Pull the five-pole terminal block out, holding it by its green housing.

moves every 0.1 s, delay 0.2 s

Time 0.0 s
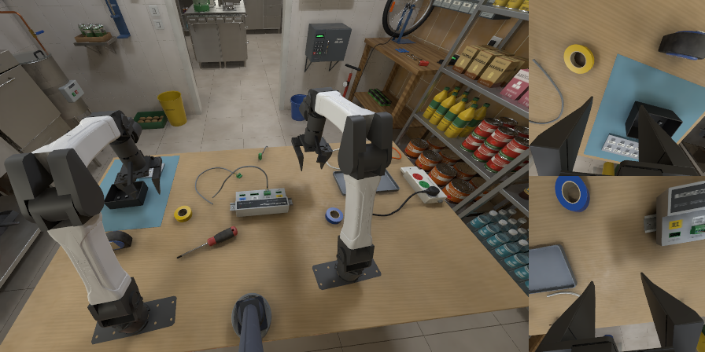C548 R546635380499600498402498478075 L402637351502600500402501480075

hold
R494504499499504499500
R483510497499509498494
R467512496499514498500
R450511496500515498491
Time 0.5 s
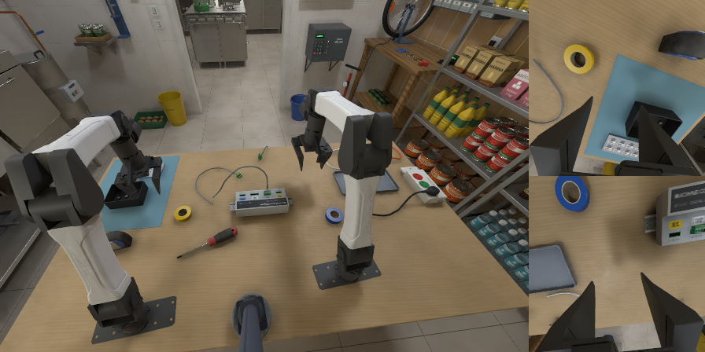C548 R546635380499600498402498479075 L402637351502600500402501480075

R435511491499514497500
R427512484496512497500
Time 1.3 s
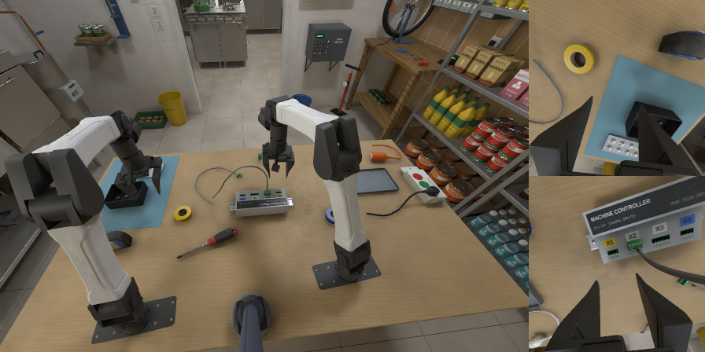C548 R510641373500600494401499489060 L402637351502600500402501480075

R487505478498502502500
R496502483498502501497
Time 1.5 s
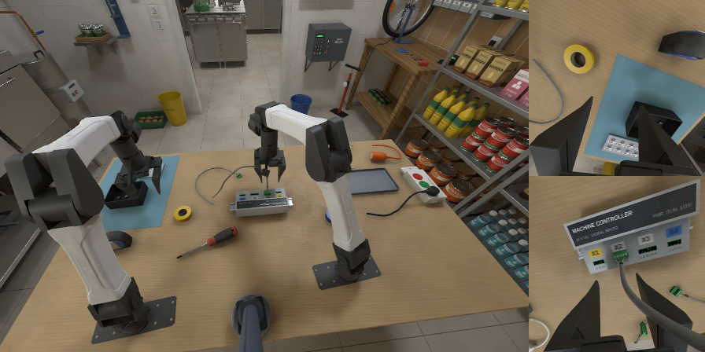C548 R504644370500600492401499489060 L402637351502600500402501480075

R498495490
hold
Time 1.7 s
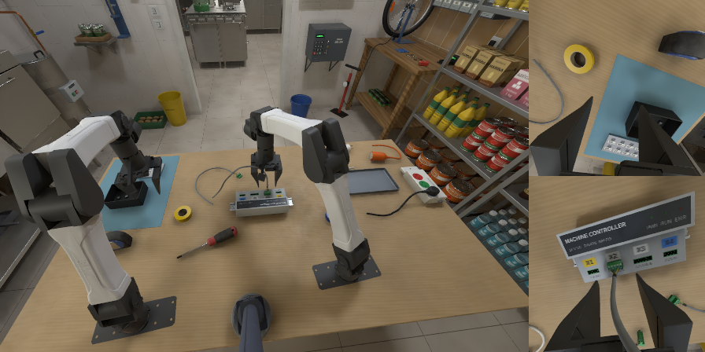C548 R504647366502599488401501489058 L402637351502600500402501480075

hold
hold
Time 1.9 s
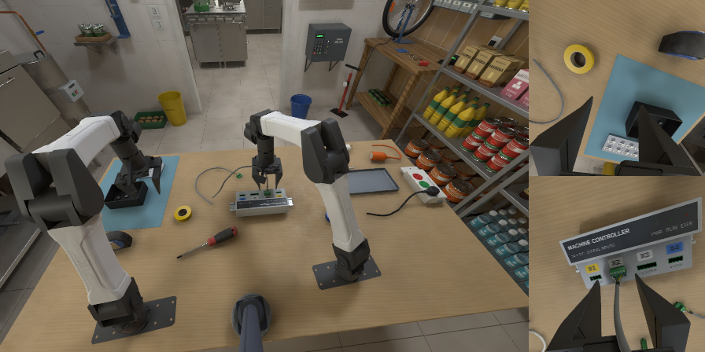C548 R504647365502599488401501489057 L402637351502600500402501480075

hold
hold
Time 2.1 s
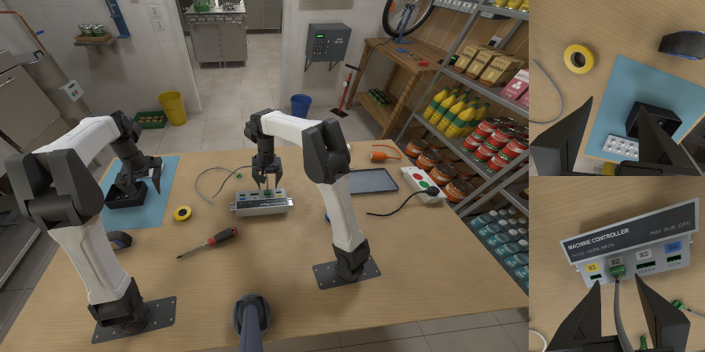C548 R504646366502599489401501489057 L402637351502600500402501480075

R494494499502498505500
R493497498502494506500
R492499497501492507500
R492503495500491507491
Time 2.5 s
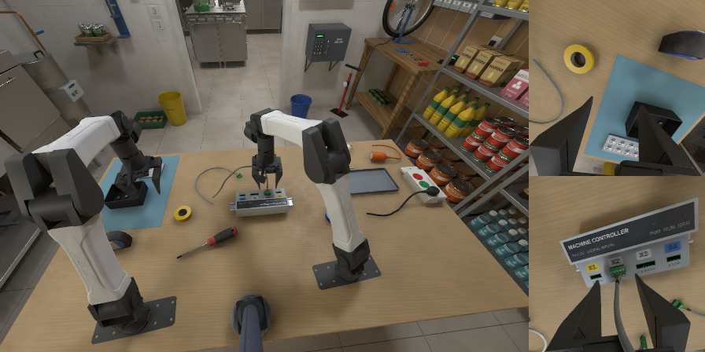C548 R504646366502599489401500489057 L402637351502600500402501480075

R493509494499492505500
R494516493497494503493
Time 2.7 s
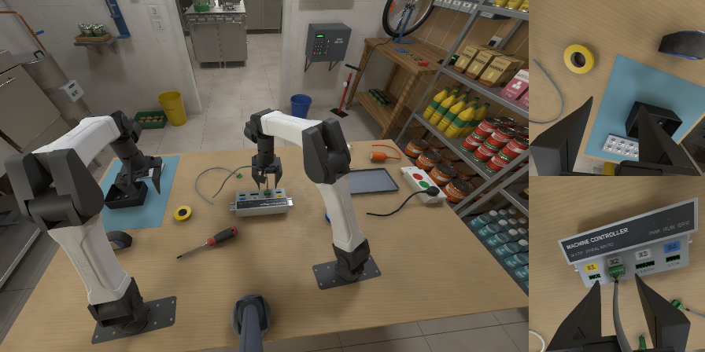C548 R504647366501599489401499487055 L402637351502600500402501480075

R496519493496495502500
R497519493
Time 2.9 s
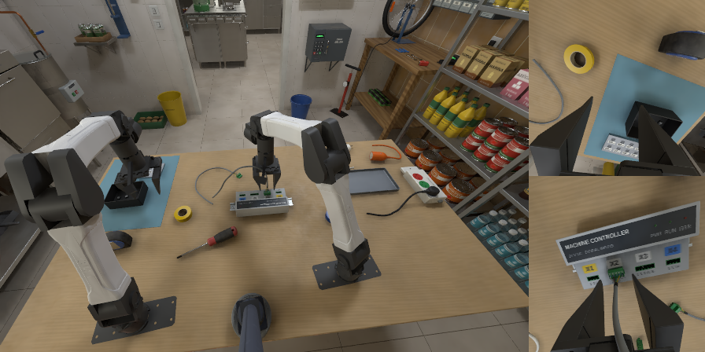C548 R504648365500599488401498484041 L402637351502600500402501480075

R499518494496497501500
R499517493
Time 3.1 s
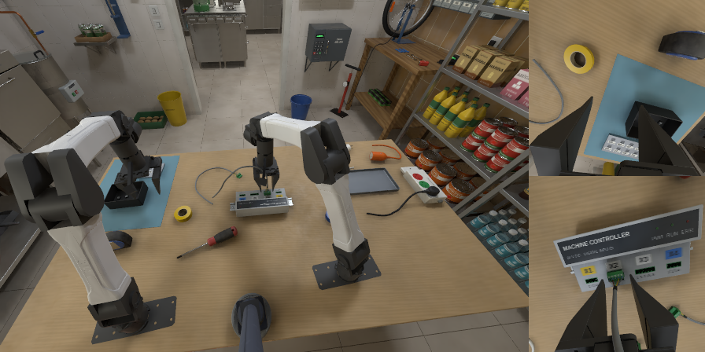C548 R503649365499599488401497483041 L402637351502600500402501480075

hold
R499512495497498500500
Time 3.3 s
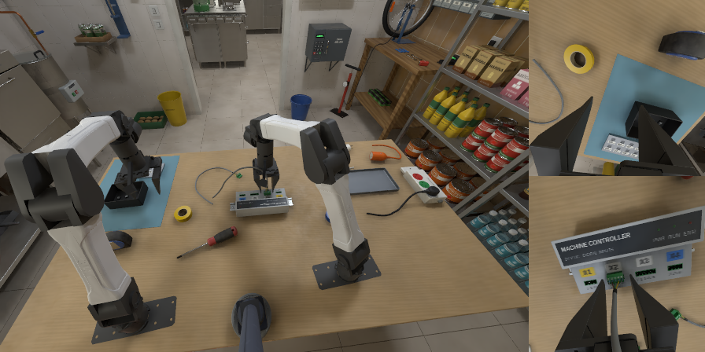C548 R503651364499599487402497482041 L402637351502600500402501480075

hold
hold
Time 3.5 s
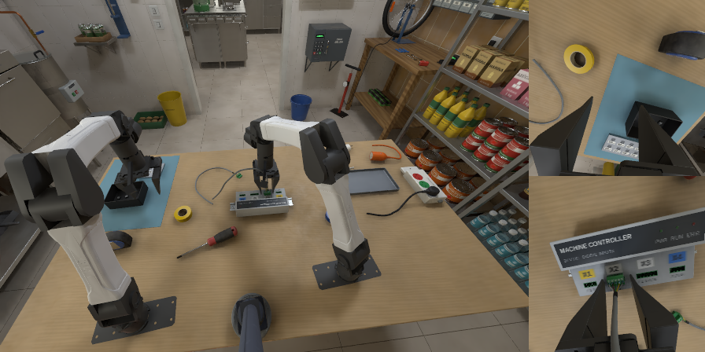C548 R504652364499599487402497482041 L402637351502600500402501480075

hold
hold
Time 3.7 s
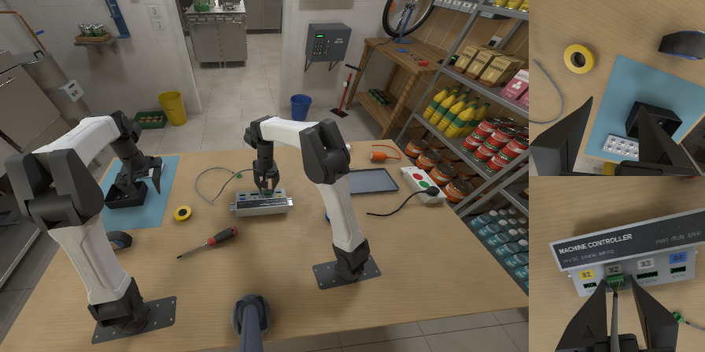C548 R503652364499599487402497482041 L402637351502600500402501480075

hold
hold
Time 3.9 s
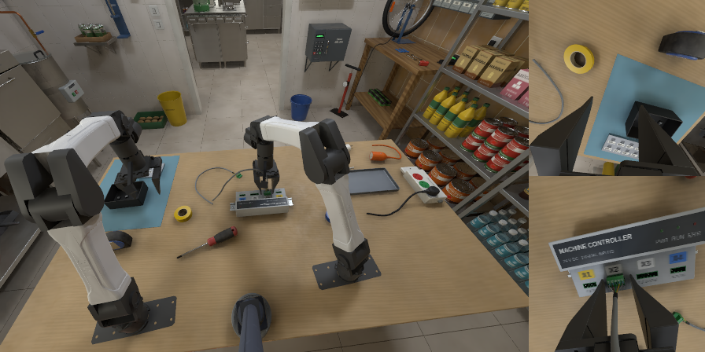C548 R503652364499599487402497482041 L402637351502600500402501480075

R498497499499499502491
R497487503502499503460
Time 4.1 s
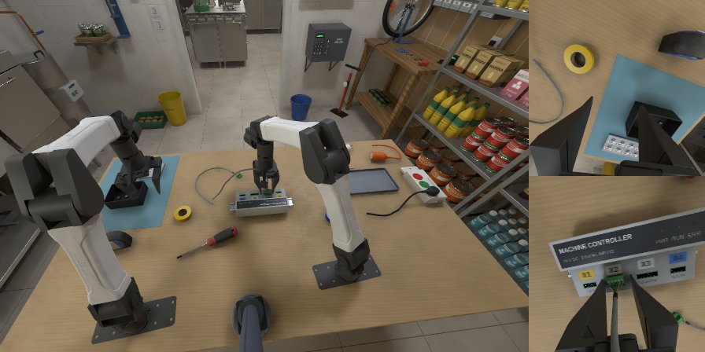C548 R504652364499599487402497482041 L402637351502600500402501480075

R497484503
R495484503502500504500
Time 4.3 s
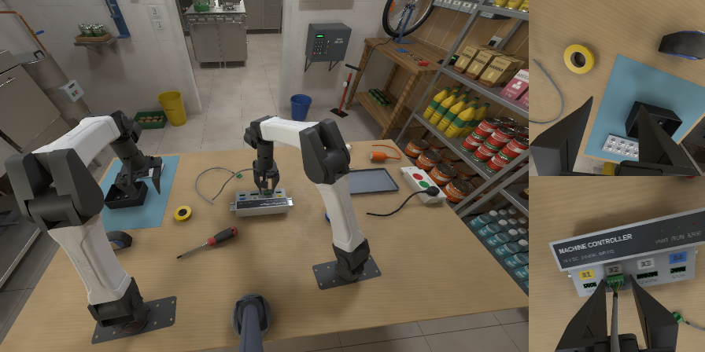C548 R504652364499599487402497482039 L402637351502600500402501480075

R495485503
hold
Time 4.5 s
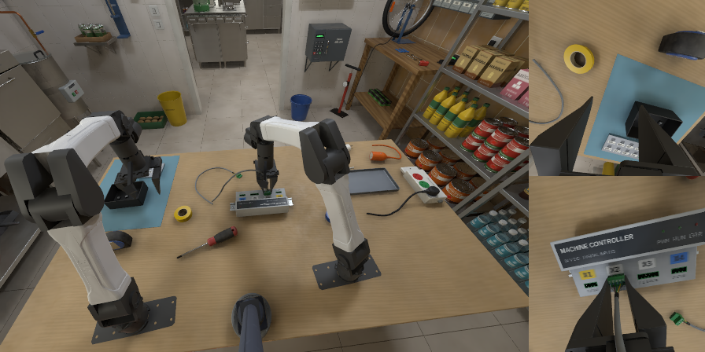C548 R504652364500599487402497482024 L402637351502600500402501480075

hold
hold
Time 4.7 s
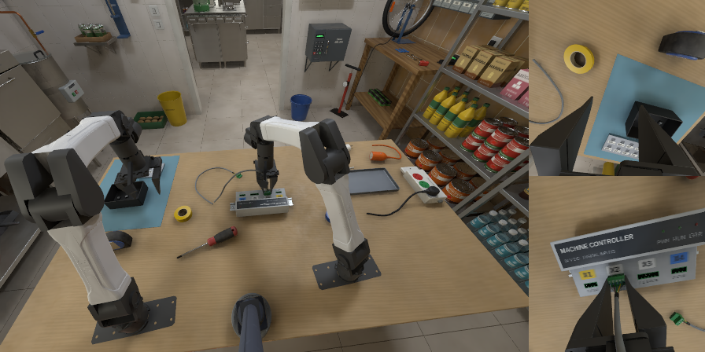C548 R504651364500599487402497482024 L402637351502600500402501480075

hold
hold
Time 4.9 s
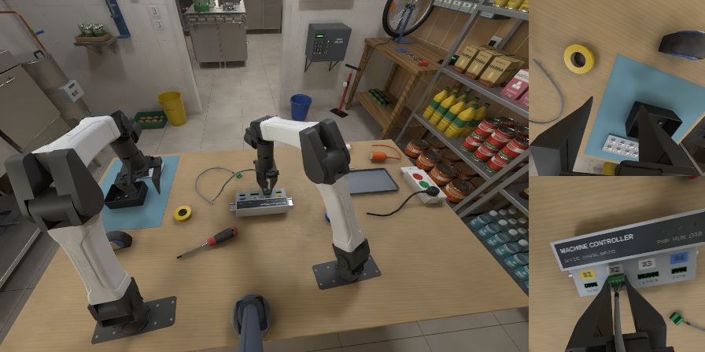C548 R504651364500599487402497482024 L402637351502600500402501480075

hold
hold
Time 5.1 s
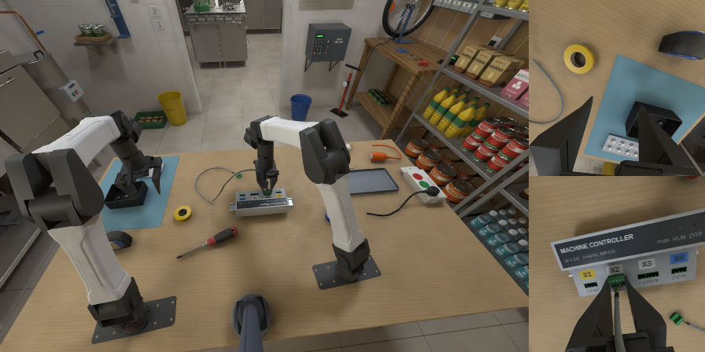C548 R504651364500599487402497482024 L402637351502600500402501480075

R497480497501499503500
R500473491500499502500
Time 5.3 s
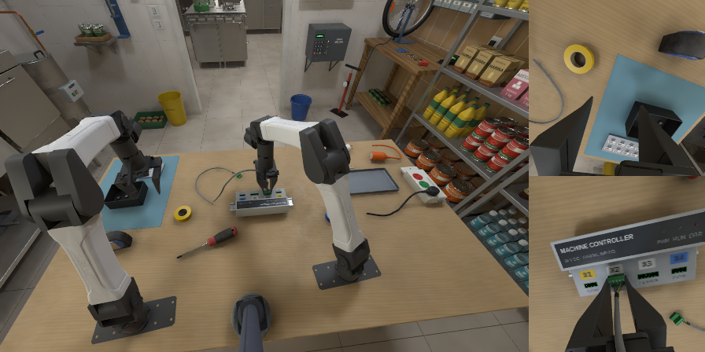C548 R504651364500599487402497482024 L402637351502600500402501480075

R503462487
R505451483499499503500
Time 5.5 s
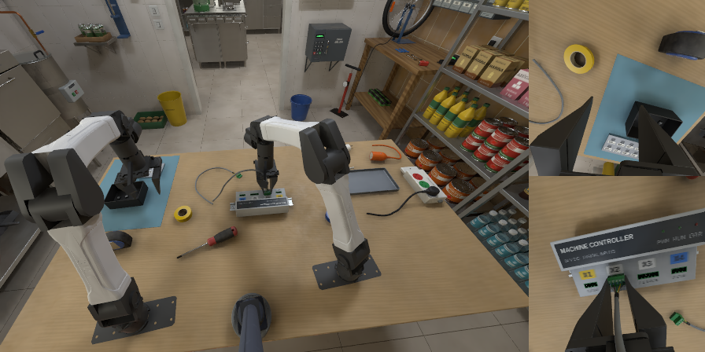C548 R504651364500599487402497482024 L402637351502600500402501480075

R506443480
R507437478499499504500
R507433476
R508430474
R508428473
R509426472499499505500
R509425471
R509424470
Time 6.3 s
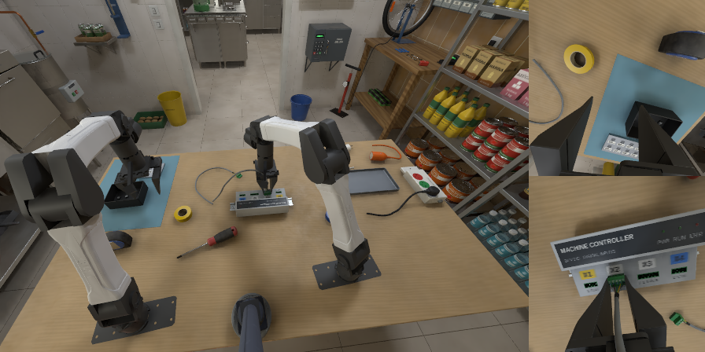C548 R504651364500599487402497481024 L402637351502600500402501480075

R509423469
R510423469
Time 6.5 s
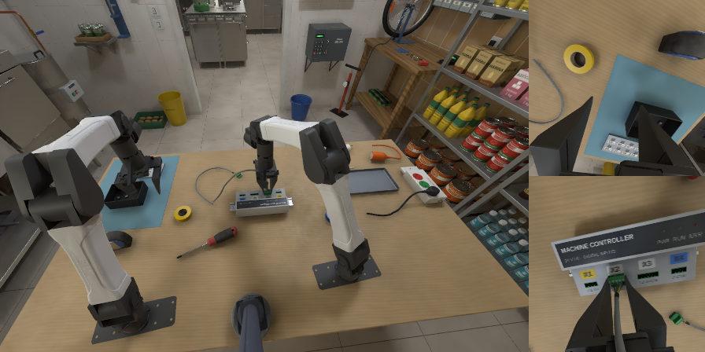C548 R504650364500599487402497481024 L402637351502600500402501480075

R509423469
R508434470498499505500
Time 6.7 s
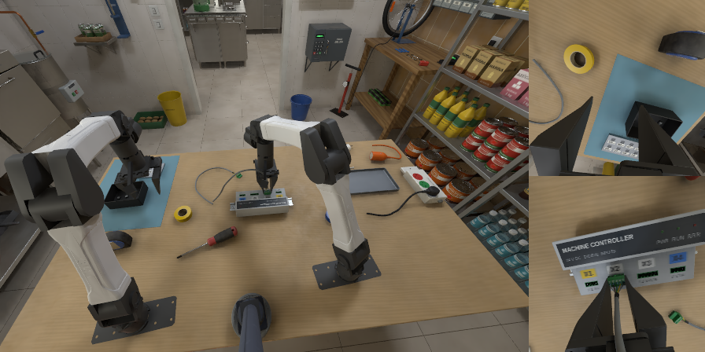C548 R504647363499599488402497481024 L402637351502600500402501480075

hold
hold
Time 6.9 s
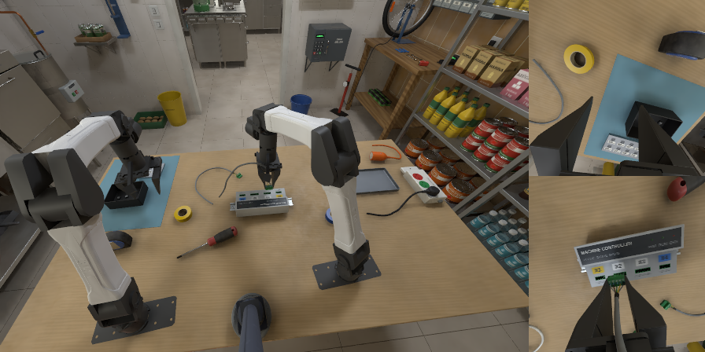C548 R506635360496599489402494481024 L402637351502600500402501480075

hold
hold
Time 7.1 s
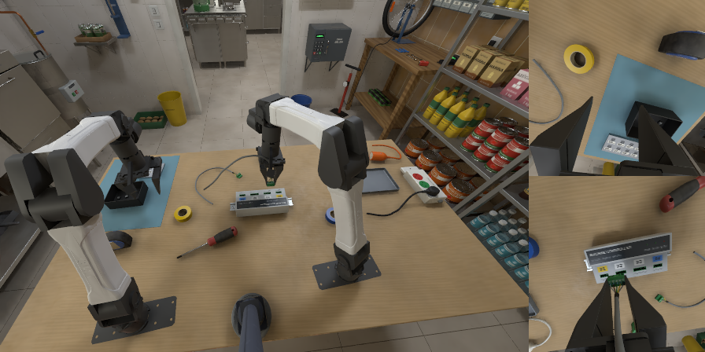C548 R507631357495599489402493481024 L402637351502600500402501480075

hold
hold
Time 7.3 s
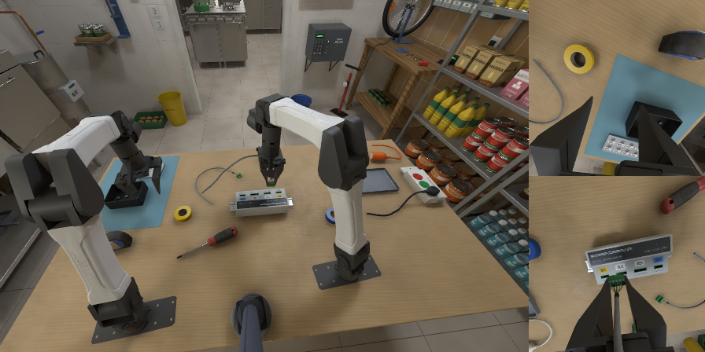C548 R507631357495599489402493481024 L402637351502600500402501480075

hold
hold
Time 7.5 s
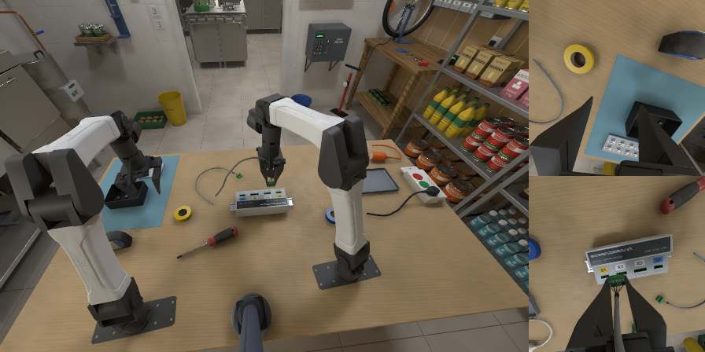C548 R507631357495599489402493481024 L402637351502600500402501480075

hold
hold
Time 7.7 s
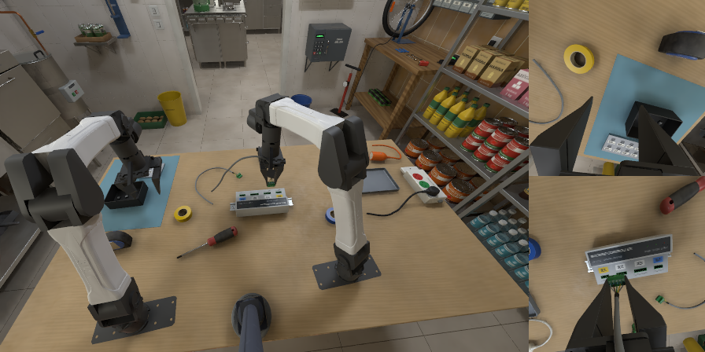C548 R507631357495599489402493481024 L402637351502600500402501480075

hold
hold
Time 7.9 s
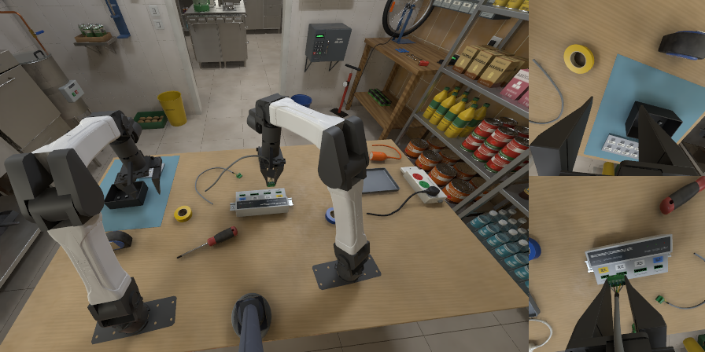C548 R507631357495599489402493481024 L402637351502600500402501480075

hold
hold
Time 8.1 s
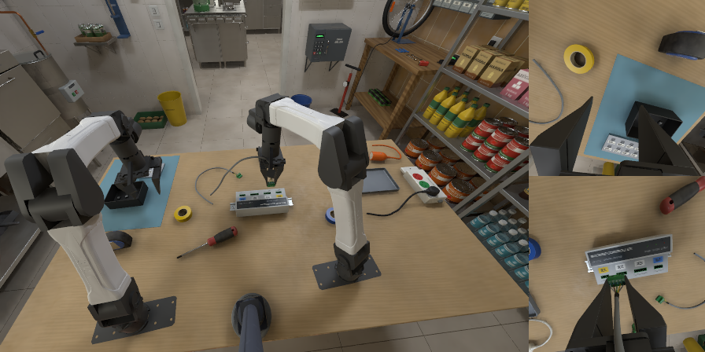C548 R507631357495599489402493481024 L402637351502600500402501480075

hold
hold
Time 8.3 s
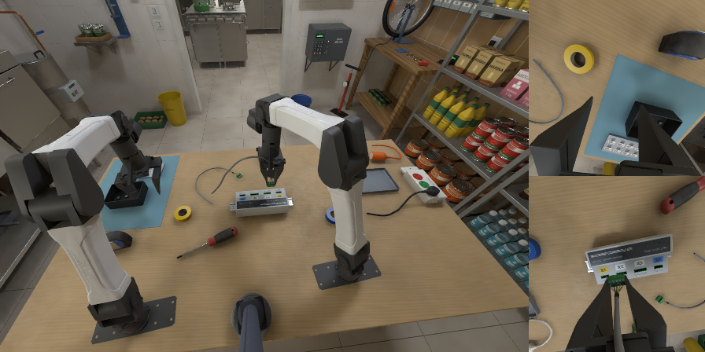C548 R507631357495599489402493481024 L402637351502600500402501480075

hold
hold
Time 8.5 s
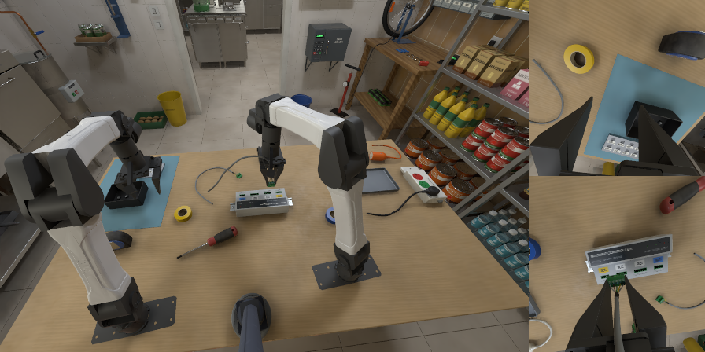C548 R507631357495599489402493481024 L402637351502600500402501480075

hold
hold
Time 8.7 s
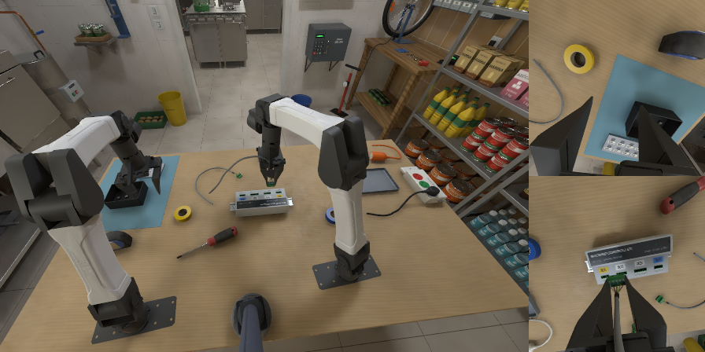C548 R507631357495599489402493481024 L402637351502600500402501480075

hold
hold
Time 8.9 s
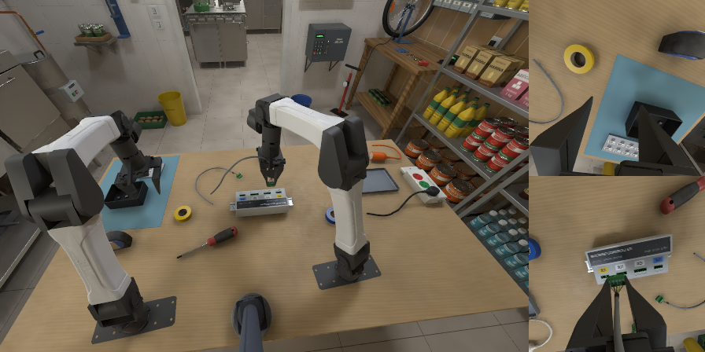C548 R507631357495599489402493481024 L402637351502600500402501480075

hold
R499499497498499501500
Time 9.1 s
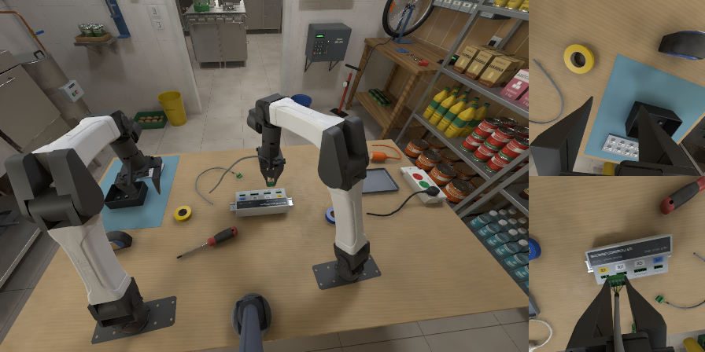C548 R507631357495599489402493481024 L402637351502600500402501480075

R502500507505498502500
R506501520513497503500
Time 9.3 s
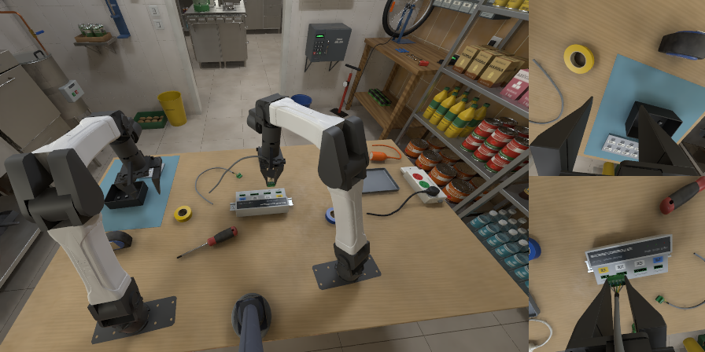C548 R507631357495599489402493481024 L402637351502600500402501480075

R513503532521495504500
R521503541528494505500
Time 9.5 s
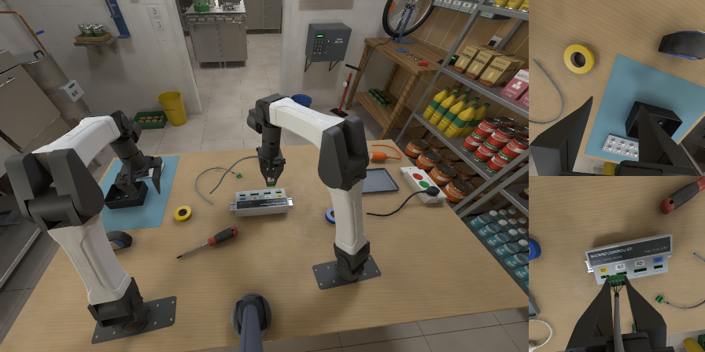C548 R507631358495599490402493481024 L402637351502600500402501480075

R531500547534494506500
R537497551537495507500
